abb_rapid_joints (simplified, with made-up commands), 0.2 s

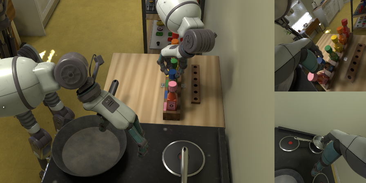R joints 101 49 -84 94 -116 71 -132, 805 -244 325, 0 0 -100, 100 0 0, 119, tips 21 -14 152, 30 130 154, 6 130 155. L joints 101 27 -104 63 115 -112 -151, 719 211 184, -1 0 -100, 99 -14 -1, 22, tips 22 -37 152, 34 -79 154, 8 -81 153. Torso joints 555. Base. Camera 1191 -673 1084, -42 56 -71, 83 55 -5
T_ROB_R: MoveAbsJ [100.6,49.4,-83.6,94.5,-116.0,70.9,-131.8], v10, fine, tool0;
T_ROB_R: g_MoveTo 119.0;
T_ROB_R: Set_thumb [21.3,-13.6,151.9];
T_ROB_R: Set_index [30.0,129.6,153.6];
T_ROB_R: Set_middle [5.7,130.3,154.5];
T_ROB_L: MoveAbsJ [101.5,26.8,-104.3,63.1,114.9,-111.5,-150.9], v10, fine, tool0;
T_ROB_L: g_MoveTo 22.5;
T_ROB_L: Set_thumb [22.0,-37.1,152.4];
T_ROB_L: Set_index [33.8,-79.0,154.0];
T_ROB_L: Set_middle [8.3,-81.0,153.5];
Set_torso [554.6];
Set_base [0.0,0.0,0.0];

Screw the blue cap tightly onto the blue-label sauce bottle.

T_ROB_R: MoveAbsJ [100.6,49.4,-83.5,94.5,-116.0,70.8,-131.8], v10, fine, tool0;
T_ROB_R: Set_index [30.0,129.5,153.6];
T_ROB_R: Set_middle [5.7,130.2,154.5];
T_ROB_L: MoveAbsJ [101.5,26.6,-104.3,63.0,114.9,-111.7,-150.8], v10, fine, tool0;
T_ROB_L: g_MoveTo 8.6;
T_ROB_L: Set_thumb [21.9,-39.6,151.4];
T_ROB_L: Set_index [32.8,-77.5,153.5];
T_ROB_L: Set_middle [7.9,-79.5,153.1];
Set_base [0.1,0.0,0.0];
